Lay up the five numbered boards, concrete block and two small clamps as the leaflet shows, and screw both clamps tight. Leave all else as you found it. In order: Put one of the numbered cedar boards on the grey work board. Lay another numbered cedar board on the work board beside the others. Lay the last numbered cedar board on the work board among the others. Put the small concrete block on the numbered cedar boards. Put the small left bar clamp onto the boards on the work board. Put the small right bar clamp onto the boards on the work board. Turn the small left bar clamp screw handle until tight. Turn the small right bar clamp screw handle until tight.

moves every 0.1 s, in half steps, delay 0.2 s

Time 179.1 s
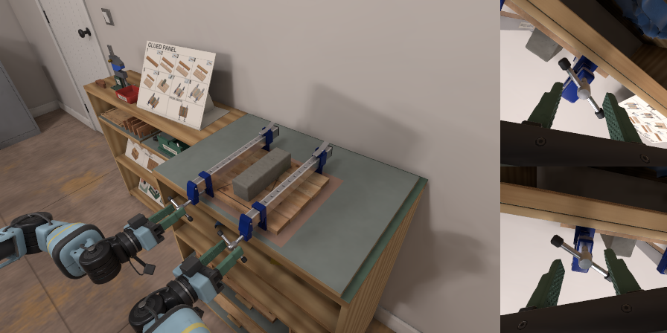C538 R481640360567500574429530564053e488613262 L443640393567500574429529564053e338652387

R506498506579500589500 L506500506579500589500e510426522
R504496501579500589500 L503498503579500589500e511426519
R504498499579500589500 L500500500579500589500
R502500499579500589500e491570486 L501500497579500589500e514428510
R502500499579500589500 L501500497579500589500
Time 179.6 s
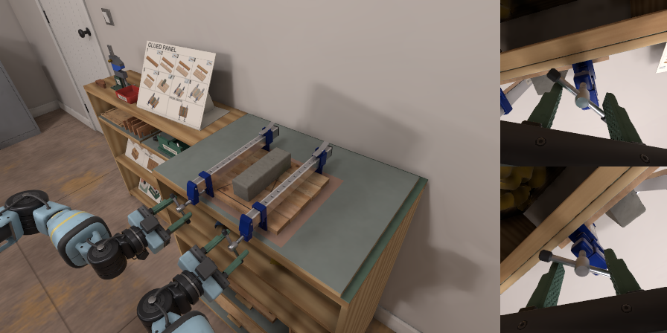C538 R483641361567500574449427546053e489634257 L444640395567500574449427546053e341634392

R500500500579500587500 L501500497579500589500e518424502
R500500500577500588500e478568493 L501502497579500587500
R498500501579500587500 L500500500579502587500
R498498501579500587500e468566494 L500502500579500587500e525424485
R500500500579500589500 L500502500579500589500
